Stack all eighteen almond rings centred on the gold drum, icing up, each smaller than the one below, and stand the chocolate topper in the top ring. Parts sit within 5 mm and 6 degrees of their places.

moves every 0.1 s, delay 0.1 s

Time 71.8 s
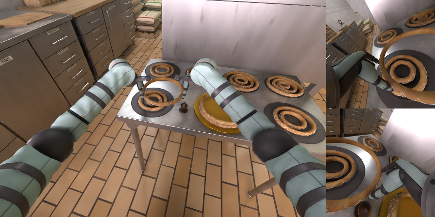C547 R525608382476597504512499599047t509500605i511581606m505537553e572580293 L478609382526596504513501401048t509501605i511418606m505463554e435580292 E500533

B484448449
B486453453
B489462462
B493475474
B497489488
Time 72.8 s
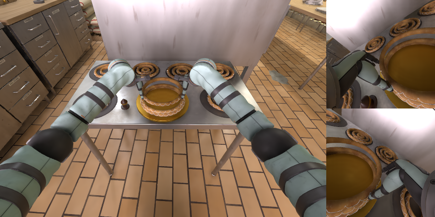C547 R524608383475597504512499599047t509500605i511581606m505537553e570580293 L477609383526597504513501401049t509501605i511418606m505462553e433580293 E500533

hold
hold
hold
R496508498 L499507498
R495517498 L498516498
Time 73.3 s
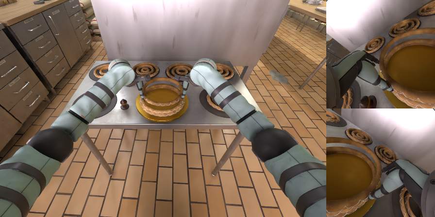C547 R524608383475597504512499599047t509500605i511581606m505537553e569580294 L477609383525597504513501401049t509501605i511418606m505462553e432580293 E500533

R496514498 L500514498
R498508498 L501508498
R499505498 L502504498
R499503498 L502503498
hold
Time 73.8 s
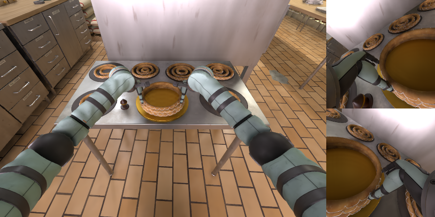C547 R523616383475597504512499599047t509500605i511581606m505537553e568582293 L476616383525597504513501401048t509501605i511419606m505462553e432583292 E500533

hold
hold
R505498498t504503501i502497501 L496498498t503497501i501505501m500500501
R510496498t504498500i502501500m500499504 L490496498t503502500i501500500m500501504
R509493499t503491498i501508498m500498506 L491493498t502509498i501492498m500500506
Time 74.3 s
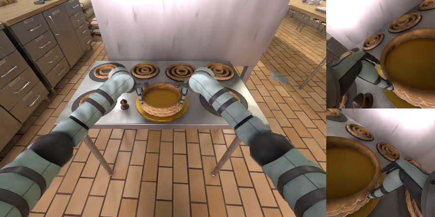C546 R524616383474597504512499599044t511502606i513579607m505537553e568583292 L474616382526597504513501401045t511499606i512422607m505462553e432583291 E500533

R506489499t501488497i500510497m500500506 L494489499t501511497i500489497m500501508
R503480498t500491498m500500505 L497480499m500501506
R501473498m500501504 L500474498i500496499
R500481498 L501481498
R500492498 L500492498
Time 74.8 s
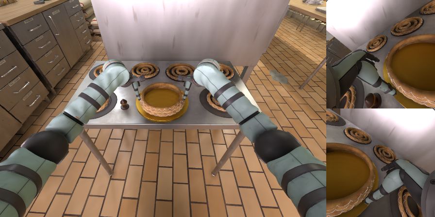C546 R526608383474597504512499599059t513489603i513586605m505536562e571581293 L472608383526597504513501401061t513510603i512411604m505464562e429581292 E500533

hold
hold
L500498499
B505498500
B514494500
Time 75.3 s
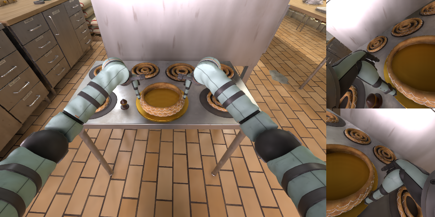C546 R526607383474597504512499599060t513489603i513587605m505537562e571580293 L472607383526597504513501401061t513511603i513411604m505464562e429580292 E500533

B524489500
B532485500
B540482500
B546480500
B550478501
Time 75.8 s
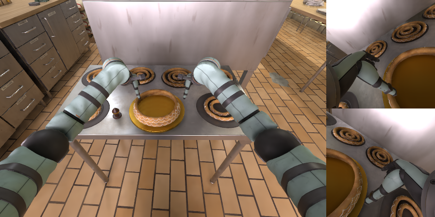C546 R526607383474597504512499599060t513489603i513587605m505537562e569580291 L472607383526597504513501401061t513511603i513411604m505464562e429580290 E500533

B553477501
B555476500
B554476500
B551477500
B546479500
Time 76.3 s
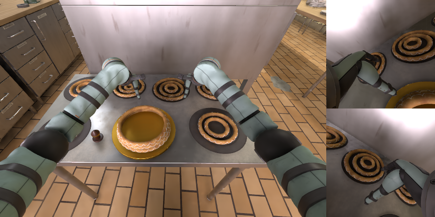C547 R526607382474597504512499599060t513489603i513587605m505537562e569580290 L472608382526597504513501401061t513511603i513411604m505464562e428580289 E500533

B541482500
B533486501
B525489501
R498497497 B516493500
hold
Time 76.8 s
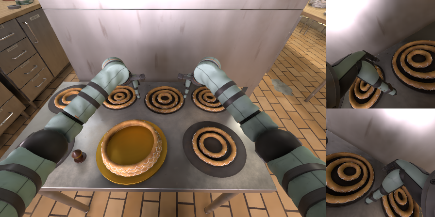C547 R526607382474597504512499599060t513489603i513587605m505537562e570580291 L472607382525597504513501401061t513511603i513411604m505464562e428580290 E500533

hold
hold
hold
hold
hold
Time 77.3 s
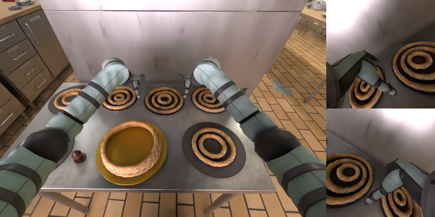C546 R526607383474597504512499599060t513489603i513587605m505537562e571580294 L472607383526597504513501401061t513511603i513411604m505464562e429580293 E500533

hold
hold
hold
hold
R500506500t500503501i500497501 L502506500t500494501i500503501
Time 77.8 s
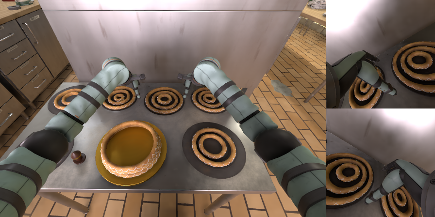C546 R526607383474597504512499599060t513489603i513587605m505537562e571580294 L472607383526597504513501401061t513511603i513411604m505464562e429580292 E500533

R500514502t500505501 L505514502i500505501
R501520503t500504501 L508520503i500504501
R501524503i500498500 L509523503i500503501
R501521503t500505501i500494501m500500499 L507520503
R501514502t500503501i500501500m500499500 L505514502
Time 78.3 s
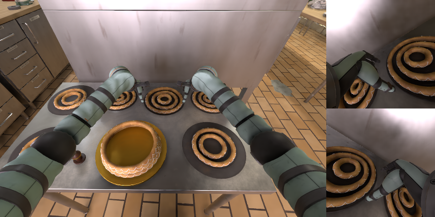C547 R526618385474597504512499599053t513494604i513582606m505537562e568582293 L475618385526597504513501401053t513505604i513415605m505464562e433582292 E500533

Rt500501500 L503506499
R500500498t500499499 L500500498
L499498498
Rm500501500
R500499498t500499500 L500499498
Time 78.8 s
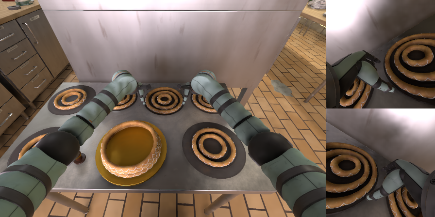C546 R526621386474597504512499599052t513496604i513584605m505536562e567582293 L476621385526597504513501401052t513505604i513417606m505464562e436582292 E500533

R500504498 L501505499
R501510499 L502510499
R500511499 L502510498
R499508498 L501508498
R497504498 L503504498
